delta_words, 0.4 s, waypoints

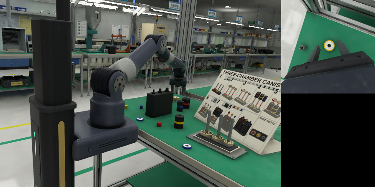R 279 366 1517, 9 90 43, 98 0 -21, 59. Base. Camera 413, 2 25 97, 100 -7 0

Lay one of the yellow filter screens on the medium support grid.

R down 30 tipaway 0 B500500500
